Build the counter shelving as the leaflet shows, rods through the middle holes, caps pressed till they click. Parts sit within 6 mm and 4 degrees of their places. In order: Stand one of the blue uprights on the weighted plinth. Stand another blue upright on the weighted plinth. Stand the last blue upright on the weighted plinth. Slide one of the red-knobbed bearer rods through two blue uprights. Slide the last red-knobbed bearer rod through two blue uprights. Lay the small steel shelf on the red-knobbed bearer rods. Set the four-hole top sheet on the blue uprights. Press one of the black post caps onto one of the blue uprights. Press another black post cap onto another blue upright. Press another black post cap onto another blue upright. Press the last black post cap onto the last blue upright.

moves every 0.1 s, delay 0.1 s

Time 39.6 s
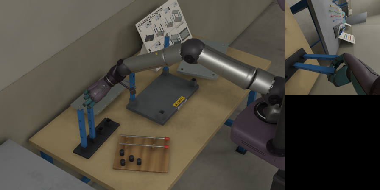C539 R443827634446578532449500414016t517535623i523566625m504565624r491540566l479539560e551741609

Rt502521491
Rt502521490
hold
Ri499489497m500491496
hold
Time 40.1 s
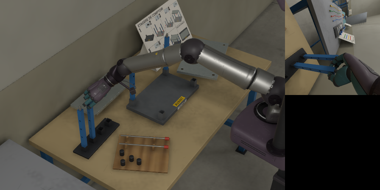C539 R443827634446578532449500414014t518537622i523567625m504566623r491540566l479539560e551741609

Rt501519492
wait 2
R502495500
R502491500
R502483500
R502476500
R502470500
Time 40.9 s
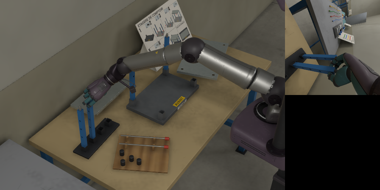C539 R443824634446578532449500414014t518537622i523567625m503566623r491540566l479539560e551739609

R503465500
R508466502500503500500
R515468505500507500500
R528475511500514500500
R539481515500520500500
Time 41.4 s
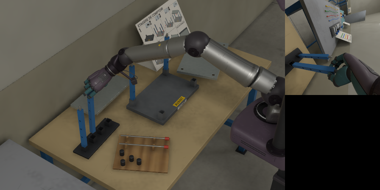C539 R446811636448578535444500417014t518537622i523567625m503565623r491540566l479539560e556727605

R551488520500527500500
R559493523500531500500
R563496525500533500500
R565498525500533499500
R566500526500533498500
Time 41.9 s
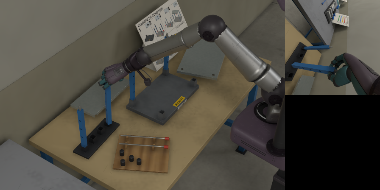C539 R469807646466577553415499447014t518537622i523567625m503565623r491540566l479539560e568709603

R567500526499534498500
R566499527499534499500
R565497528500535500500
R565496530500535500500
R564494530501535500500
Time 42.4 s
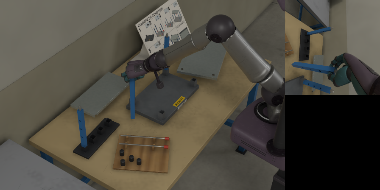C539 R496808657495579561400500492014t518537622i523567625m503565623r491540566l479539560e570704585

R563494531501535500500
R561495529501534500500
R554498526501530500500
R545502522501525500500
R531505516501517500500
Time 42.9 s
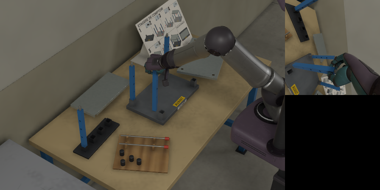C539 R519807667520579558405500532014t518537622i523567625m503565623r491540566l479539560e568706573

R520508510501511500500
R511507505
R506506502
R503503501500501500500
hold
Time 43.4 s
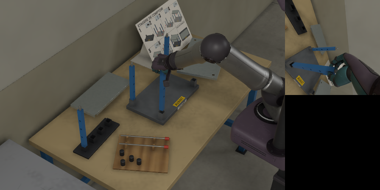C539 R526810671527578556410500544014t518537622i523567625m503565623r491540566l479539560e564711570

R501500500
hold
hold
R501499500
hold
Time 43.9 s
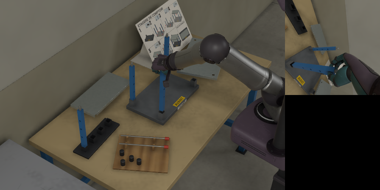C539 R526811671528579555410500544014t518537622i523567625m503565623r491540566l479539560e563712570

hold
hold
R501499500
hold
hold
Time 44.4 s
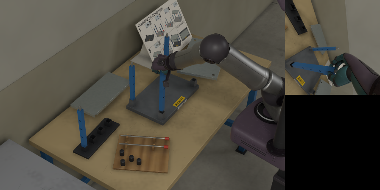C539 R526811671528579555410500544014t518537622i523567625m503565623r491540566l479539560e563712570

hold
R502500499
R502502498
R502504498
R502505498
R502505499500500501500
R502506499
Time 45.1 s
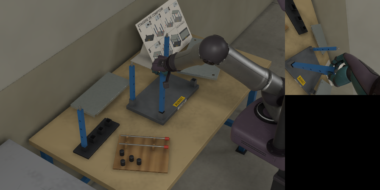C539 R526813670528579555410500545014t518537622i523567625m503565623r491540566l479539560e562713569

R501507500
R501507500
R501507500
R501506500
R502506500
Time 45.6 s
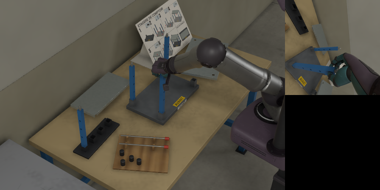C539 R526816670527579555410500545014t518537622i523567625m503565623r491540566l479539560e560716569

R501506501
R501507501
R501507501
R502507500
R502507500
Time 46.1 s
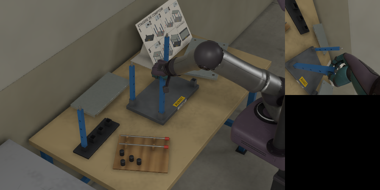C539 R526819670527579555410500544014t518537622i523567625m503565623r491540566l479539560e558719569

R502507500
R501507501
R501507501
R501506501
R502505500
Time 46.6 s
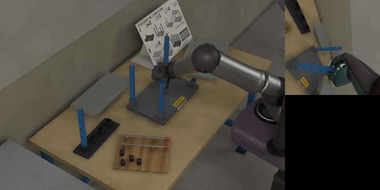C539 R526822671527579555410500544014t518537622i523567625m503565623r491540566l479539560e556722569

R502503500
R502502500
hold
hold
R501499500t501516494i499491498m500493497
Rt500506498i500497499m500497499
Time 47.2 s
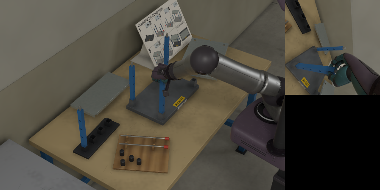C539 R526823671527579555410500544016t518536622i523568625m503566623r491540566l479539560e556723569

R501498500t500499500i500501500m500501500
R502497500t500497500i500503500m500503500
Rt500496500i500505500m500505500
R502497500t499488501i500506500m501507501
R502495500t498489501i500503500m502504501
R501491500t498491501i500500501m502501501
R501482499t498496501i500499500m502500501
